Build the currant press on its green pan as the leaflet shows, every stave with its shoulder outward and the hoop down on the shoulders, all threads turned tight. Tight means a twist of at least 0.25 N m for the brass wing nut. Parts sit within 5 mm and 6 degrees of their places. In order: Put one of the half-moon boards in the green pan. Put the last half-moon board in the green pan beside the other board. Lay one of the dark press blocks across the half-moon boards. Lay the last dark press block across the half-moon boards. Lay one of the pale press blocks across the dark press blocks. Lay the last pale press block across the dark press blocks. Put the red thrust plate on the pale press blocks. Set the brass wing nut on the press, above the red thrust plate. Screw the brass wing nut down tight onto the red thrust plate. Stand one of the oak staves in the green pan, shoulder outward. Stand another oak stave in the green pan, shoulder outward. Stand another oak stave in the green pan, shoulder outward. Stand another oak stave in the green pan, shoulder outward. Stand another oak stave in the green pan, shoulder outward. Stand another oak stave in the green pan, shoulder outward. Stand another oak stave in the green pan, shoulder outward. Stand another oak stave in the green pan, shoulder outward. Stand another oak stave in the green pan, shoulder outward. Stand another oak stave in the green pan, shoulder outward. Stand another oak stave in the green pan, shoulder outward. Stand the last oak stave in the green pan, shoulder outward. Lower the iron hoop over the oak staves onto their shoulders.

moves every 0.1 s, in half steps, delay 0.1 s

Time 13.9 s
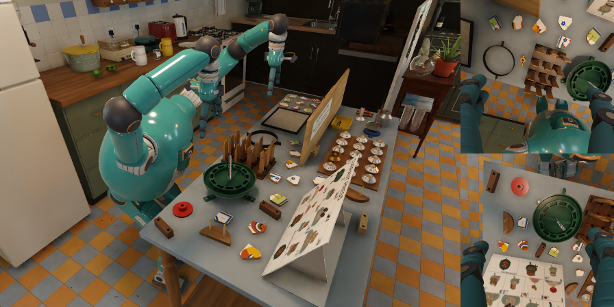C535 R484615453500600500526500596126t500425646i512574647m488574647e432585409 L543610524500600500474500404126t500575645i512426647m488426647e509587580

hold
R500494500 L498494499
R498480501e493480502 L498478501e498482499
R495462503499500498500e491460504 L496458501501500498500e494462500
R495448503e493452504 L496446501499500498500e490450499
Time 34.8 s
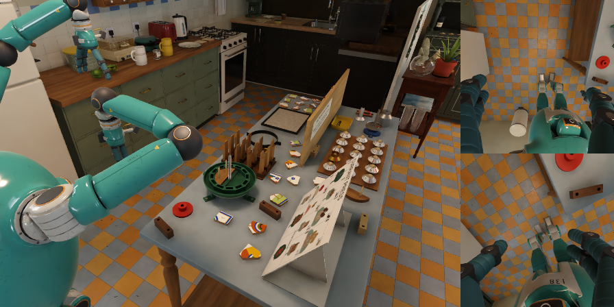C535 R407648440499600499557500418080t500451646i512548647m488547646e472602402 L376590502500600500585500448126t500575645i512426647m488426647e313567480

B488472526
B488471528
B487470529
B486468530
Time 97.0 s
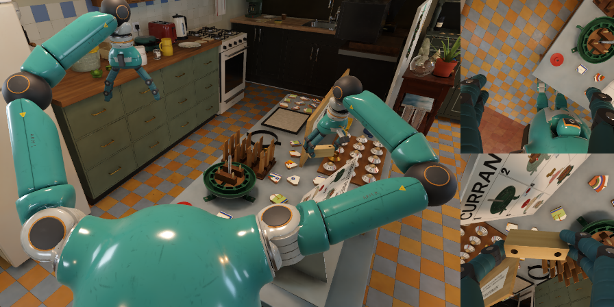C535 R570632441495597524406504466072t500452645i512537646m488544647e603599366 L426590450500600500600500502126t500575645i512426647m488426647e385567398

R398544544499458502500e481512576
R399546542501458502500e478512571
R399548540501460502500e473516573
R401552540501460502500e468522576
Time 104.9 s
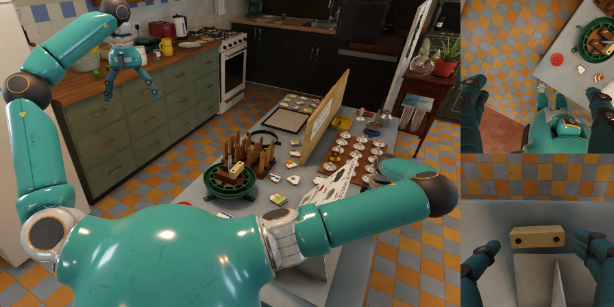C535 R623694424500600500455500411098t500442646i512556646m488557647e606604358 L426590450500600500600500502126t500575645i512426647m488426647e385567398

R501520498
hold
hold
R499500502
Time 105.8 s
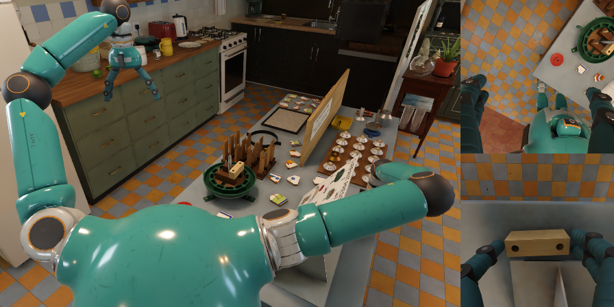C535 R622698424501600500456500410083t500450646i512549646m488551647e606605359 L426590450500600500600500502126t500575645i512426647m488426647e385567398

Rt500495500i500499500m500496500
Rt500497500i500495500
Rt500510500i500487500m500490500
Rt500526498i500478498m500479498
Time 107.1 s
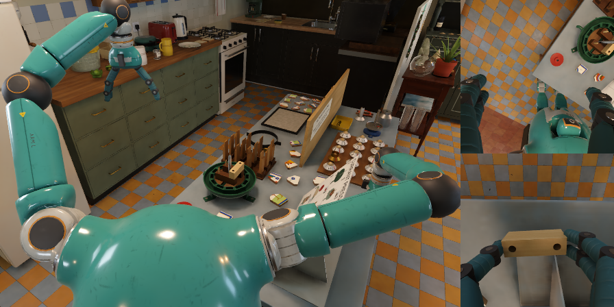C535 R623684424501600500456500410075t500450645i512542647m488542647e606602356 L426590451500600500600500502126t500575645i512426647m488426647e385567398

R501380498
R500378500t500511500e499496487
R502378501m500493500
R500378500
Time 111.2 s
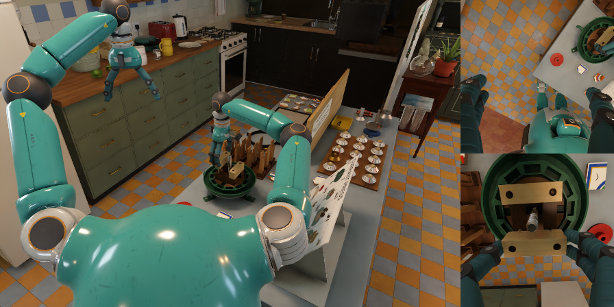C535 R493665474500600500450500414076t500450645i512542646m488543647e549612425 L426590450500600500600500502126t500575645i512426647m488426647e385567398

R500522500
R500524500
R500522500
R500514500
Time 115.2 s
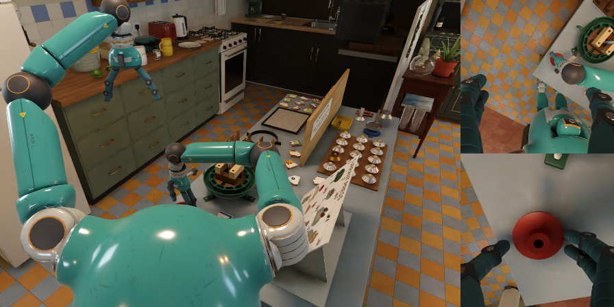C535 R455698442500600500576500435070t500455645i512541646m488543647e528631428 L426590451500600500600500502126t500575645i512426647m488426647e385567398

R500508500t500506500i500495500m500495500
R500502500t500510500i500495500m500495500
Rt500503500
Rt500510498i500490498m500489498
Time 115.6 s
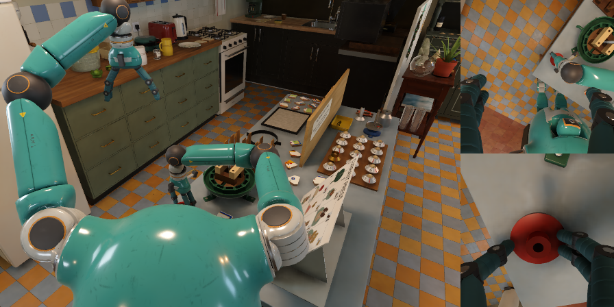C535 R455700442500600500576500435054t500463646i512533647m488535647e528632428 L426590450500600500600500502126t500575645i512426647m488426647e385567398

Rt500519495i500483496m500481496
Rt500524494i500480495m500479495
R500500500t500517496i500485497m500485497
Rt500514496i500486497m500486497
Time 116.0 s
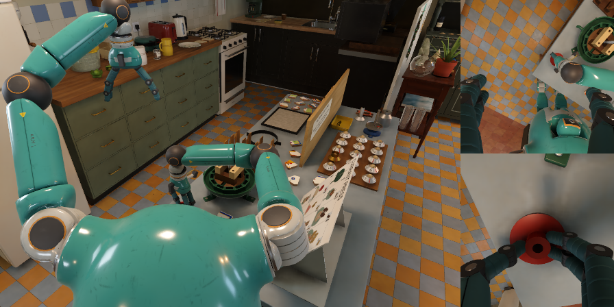C535 R455700442500600500576500435023t500479642i512518644m488519644e528632428 L426590451500600500600500502126t500575645i512426647m488426647e385567398

Rt500515495i500486496m500486496
Rt500519493i500483495m500483495
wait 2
R500494500
R500484500
R501460502500500500500
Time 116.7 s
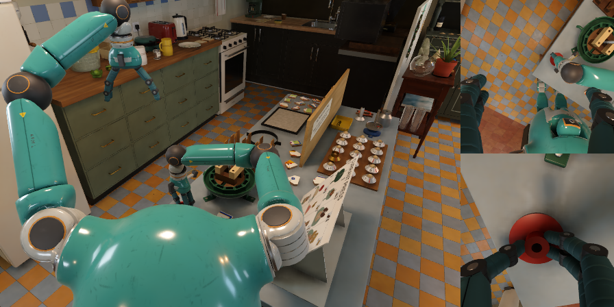C535 R455699442500600500576500435022t500478643i512517645m488517645e528631428 L426590451500600500600500502126t500575645i512426647m488426647e385567398

R503436503
R511412505
R521398512500498500500
R534400520500496500500
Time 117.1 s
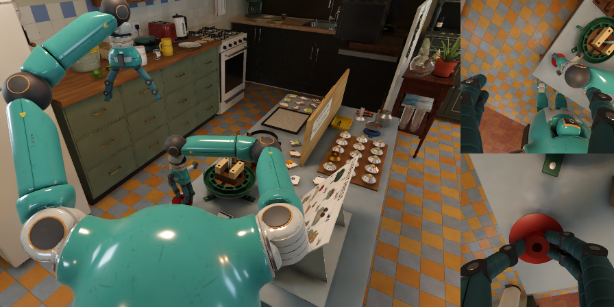C535 R456687443500600500576500434022t500478643i512517645m488517646e529625429 L426590451500600500600500502126t500575645i512426647m488426647e385567398

R542414527498494499500
R542432527498494499500e531460494
R537450523500494500500e527468493
R539458524500494500500
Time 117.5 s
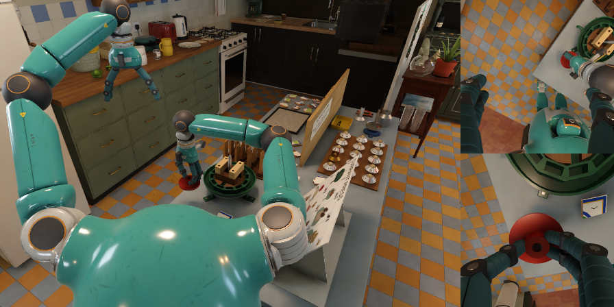C535 R465667449500600499578500438022t500478643i512517645m488517646e537613427 L426590451500600500600500502126t500575645i512426647m488426647e385567398

R548452530500494500500
R564450539500494500500
R576446549500492500500
R585454553500490500500
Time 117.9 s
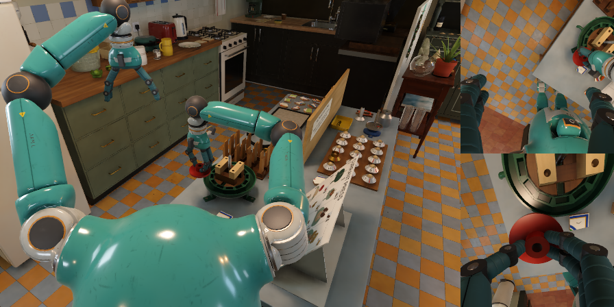C535 R477657457500600499581500442022t500478643i512517645m488517646e546609425 L426590451500600500600500502126t500575645i512426647m488426647e385567398

R588464554500488500500
R581474550501490498500
R569482543501492498500
R546492530502494501500
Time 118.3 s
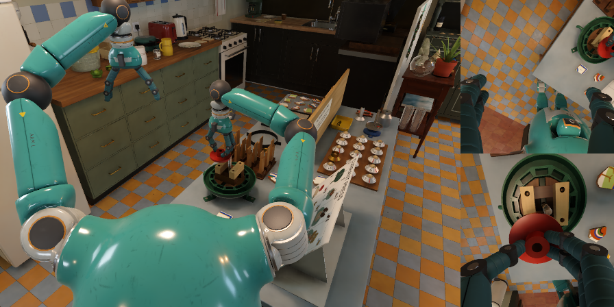C535 R494651467500600499585500448022t500478643i512517645m488517646e552607423 L426590451500600500600500502126t500575645i512426647m488426647e385567398

R525502515
R509504507500498500500
R501502502
hold
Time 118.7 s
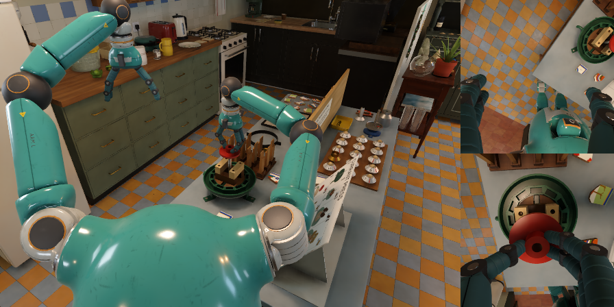C535 R500651471499600499587500450022t500478643i512517645m488517646e555607422 L426590451500600500600500502126t500575645i512426647m488426647e385567398

hold
R501500498
R501506498501500498500
R501512498499500496500
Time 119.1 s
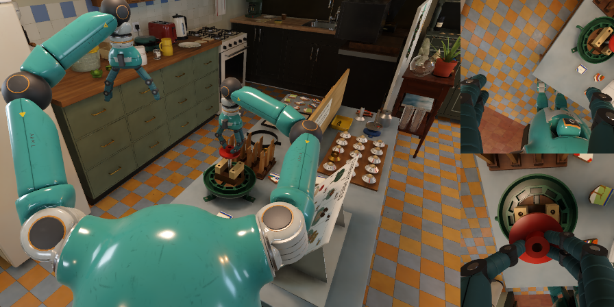C535 R500651471500600499587500450022t500478643i512517645m488517646e555608422 L426590451500600500600500502126t500575645i512426647m488426647e385567398

R498516499
R498516499
R500520500
R501524498
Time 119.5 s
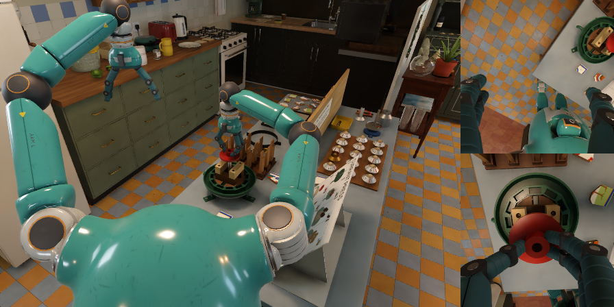C535 R500655471501600499587498451022t500478643i512517645m488517646e554609423 L426590451500600500600500502126t500575645i512426647m488426647e385567398

R501530498i500483493
R500534500
R500532500
R500524500
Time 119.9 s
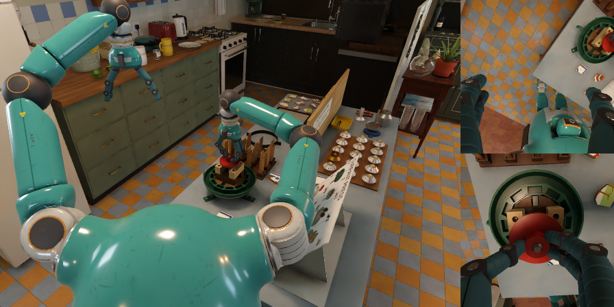C535 R500662471501600499587498450022t500478643i512517645m488517646e556612423 L426590451500600500600500502126t500575645i512426647m488426647e385567398

R500510500
hold
hold
R500500500t500515495i500487495m500487495 Lt500496500i500504500m500504500
Rt500505499i500495499m500496499 Lt500488500i500512500m500512500
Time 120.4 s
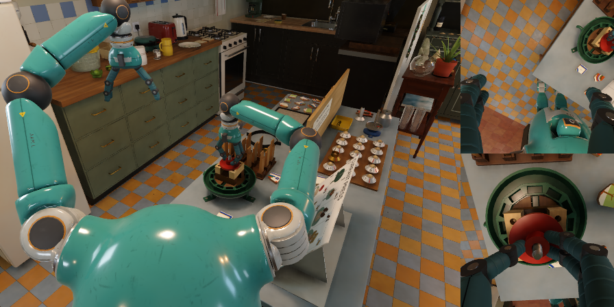C535 R500665471501600499587498451022t500478643i512517645m488517646e556614423 L426590451500600500600500502126t500575645i512426647m488426647e385567398

Rt500499500i500501500m500501500 Lt500488500i500512500m500512500
Rt500498500i500502500m500502500 Lt500490500i500511500m500511500
Rt500497500i500503500m500503500 Lt500493500i500511500m500511500
R500498500t500496500i500504500m500504500 Lt500494500i500511500m500511500
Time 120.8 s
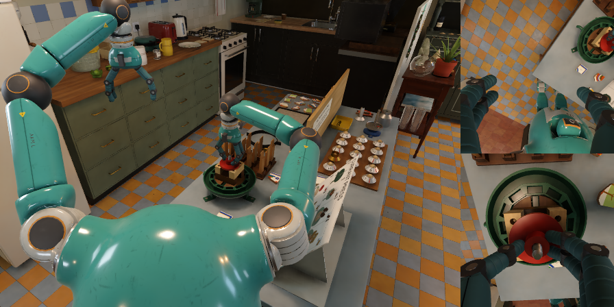C535 R500665471501600499587498450027t500475644i512519646m488520646e556614423 L426590451500600500600500502101t500560646i512442647m488442647e385567398

R500490500t500492501i500512500m500511500 Lt500495500i500511500m500511500
R500478500t500494501 Lt500494500i500511500m500511500
R501458498t500497501 Lt500493500i500511500m500511500
R502444494t500499501i500503501m500503501 Lt500492500i500511500m500511500
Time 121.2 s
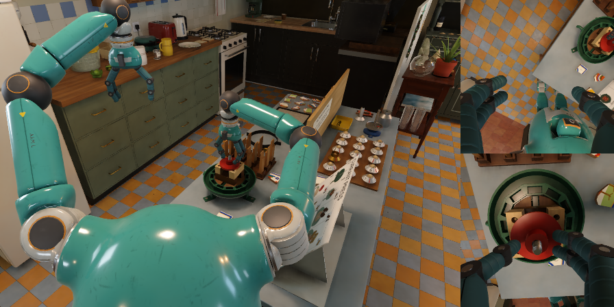C535 R500661471501600499587498451043t500469645i512529646m488529646e556613423 L426590451500600500600500502083t500554646i512454647m488454647e385567398

R507450475 Lt500491500i500512500m500512500
R511462453 Lt500491500i500512500m500512500
R516478438499500502500 Lt500491500i500512500m500512500
R516490436 Lt500491500i500506500m500506500
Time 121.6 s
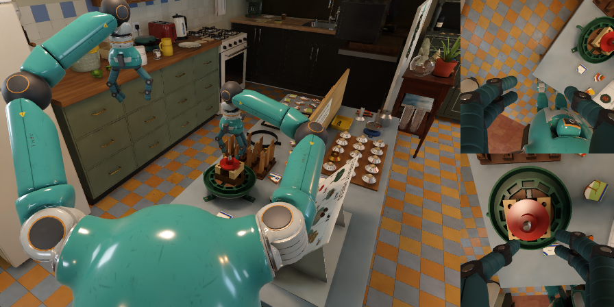C535 R502651464501600499587499451046t500468645i512531647m488531647e559608421 L426590451500600500600500502059t500544646i512468647m488468647e385567398

R512496449 Lt500489500i500505500m500505500
R507498469 Lt500488500
R504500487500500500500 Lt500497499i500504499m500504499
R501500496 Lt500490497i500509497m500509497
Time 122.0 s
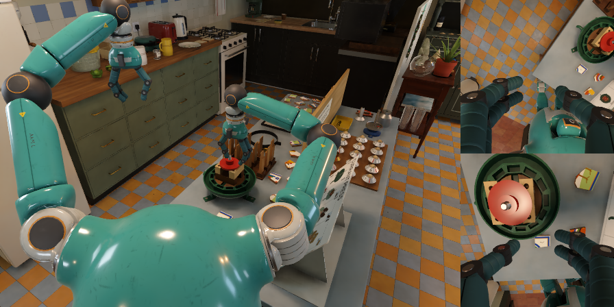C535 R504650454501600499587499450046t500468645i512531647m488531647e566607417 L426590450500600500600500502041t500531646i512474647m488474647e385567398

Lt500496499i500502499m500502499
Lt500490498i500505499m500505499
Lt500500501i500496501m500496501
Li500496501m500496501 B500501499
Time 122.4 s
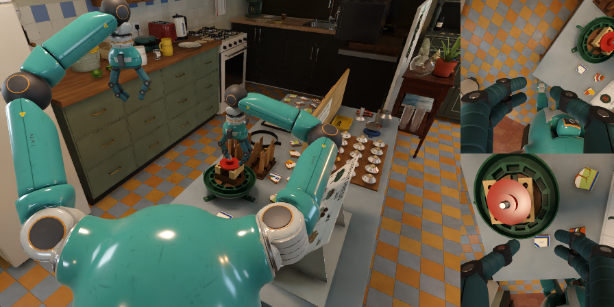C535 R504650454500600499587499451046t500468645i512531647m488531647e567607417 L426590451500600500600500502028t500524644i512479645m488479645e385567398

B500503497
B500505496
B499507494
B499509492
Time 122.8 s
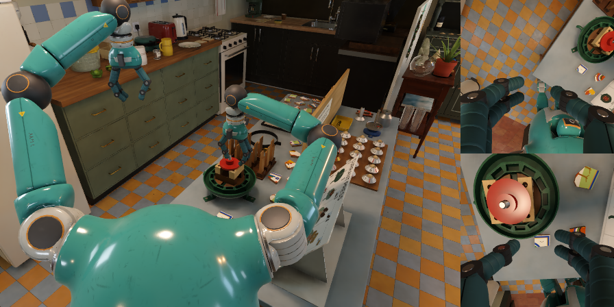C535 R504650454500600499586499450046t500468645i512531647m488531647e566607416 L426590451500600500600500501034t500526645i512475646m488475646e384567399

B499512490
B500514488
B500516486
B499517485
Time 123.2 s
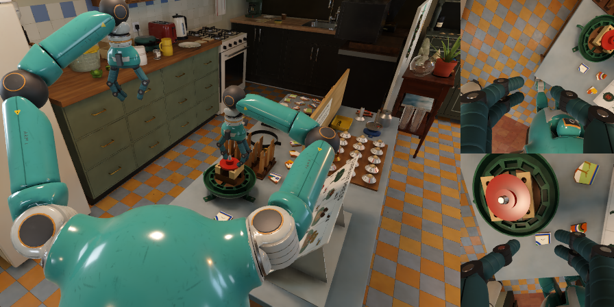C535 R503650452500600499585499447046t500468645i512531647m488531647e564607413 L424590452500600500600500498034t500526645i512475646m488475646e381567401

B499519483
B499521481
B499523480
B499525479
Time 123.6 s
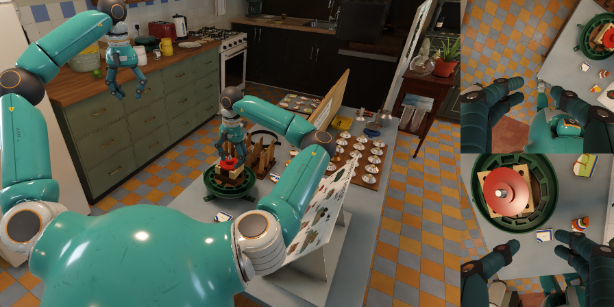C535 R501650450500600499582499442046t500468645i512531647m488531647e560607407 L422590453500600500600500493034t500526645i512475646m488475646e377567405

B499526477
B499527475
B499529474
B499531473
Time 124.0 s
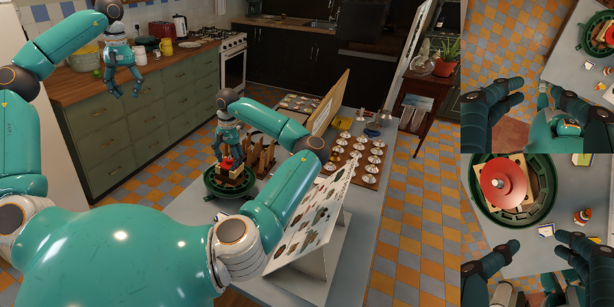C535 R498650447500600499577499437046t500468645i512531647m488531647e554607400 L420590456500600500599500485034t500526645i512475646m488475646e371567411

B499532472
B498534471
B498535470
B499536469
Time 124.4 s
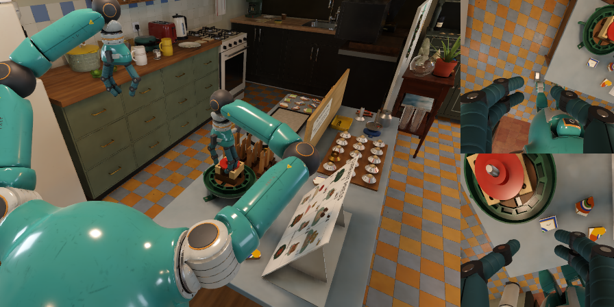C535 R493650443500600499572499430046t500468645i512531647m488531647e545607392 L416590459500600500597500477034t500526645i512475646m488475646e364567418

B499536468
B499537467
B499538466
B499539466
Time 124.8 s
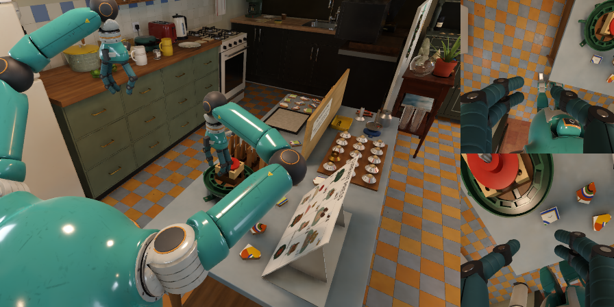C535 R488650439500600499563499423046t500468645i512531647m488531647e532607382 L413590464500600500594500466034t500526645i512475646m488475646e356567430

B499540466
B499540465
B499540464
B499540464
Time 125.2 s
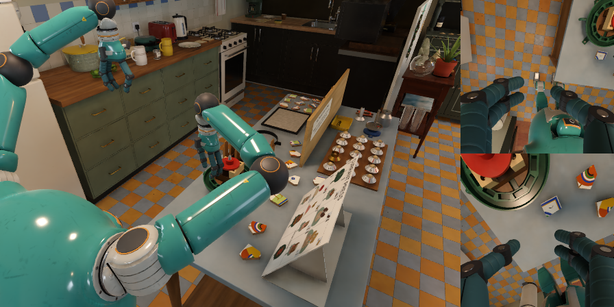C535 R482650437500600499556499417046t500468645i512531647m488531647e523607376 L410590468500600500591500458034t500526645i512475646m488475646e351567438

B499541465
B498541465
B498540465
B499540465
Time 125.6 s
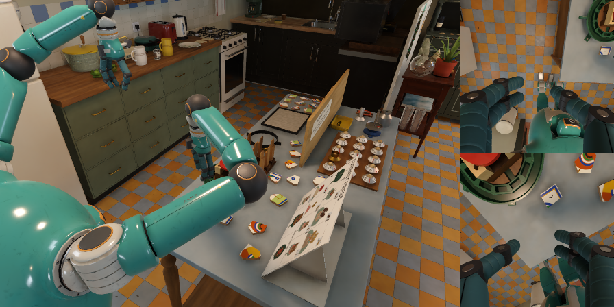C535 R476650434500600499547499412046t500468645i512531647m488531647e510607370 L408590474500600500585500448034t500526645i512475646m488475646e346567450

B499540465
B499539465
B499539466
B499538466
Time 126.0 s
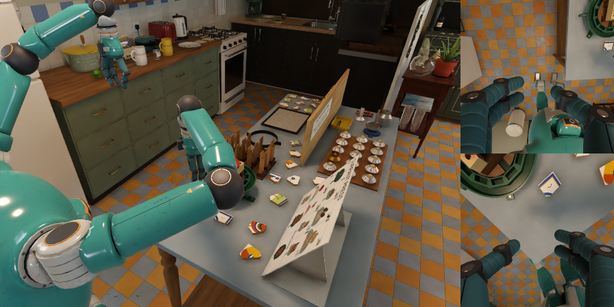C535 R470650432500600499537499407046t500468645i512531647m488531647e497607365 L406590479500600500579500439034t500526645i512475646m488475646e342567462

B499537467
B499536468
B499536469
B499535470
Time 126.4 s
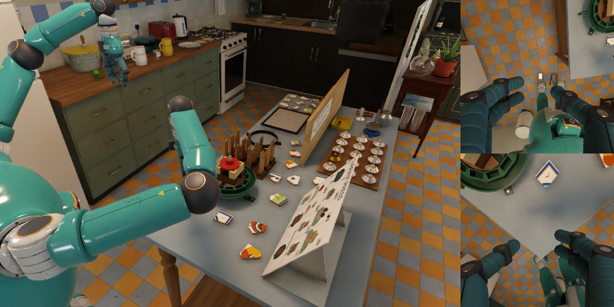C535 R464650431500600499527499404046t500468645i512531647m488531647e484607361 L405590484500600500573500432034t500526645i512475646m488475646e339567474

B499533471
B498532472
B498531473
B499529474
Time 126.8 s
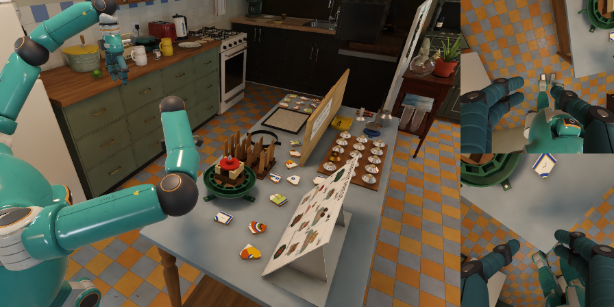C535 R458650431500600499519499402046t500468645i512531647m488531647e472607359 L404590488500600500567500425034t500526645i512475646m488475646e338567484

B499527476
B499526477
B499525478
B499523480
